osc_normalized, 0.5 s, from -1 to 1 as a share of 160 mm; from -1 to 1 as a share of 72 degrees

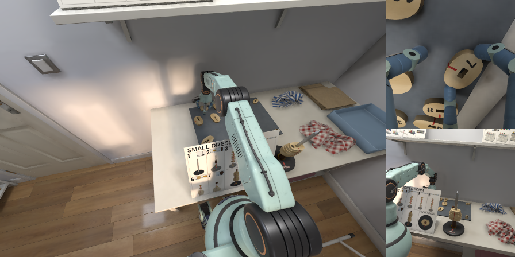R 661 -32 26, -6 1 -100, 97 -24 -6, 67, tips 0 -40 146, 37 20 147, -37 20 147. Base. Camera 42 194 725, 55 -13 -82, -22 -97 0

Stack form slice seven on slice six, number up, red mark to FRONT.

[0.000, 0.000, -0.004, 0.000, 0.000, 0.000, 0.32, 0.000, 0.026, 0.002, -0.022, -0.010, 0.000, 0.023, -0.010, 0.000, 0.000, 0.000, 0.000]
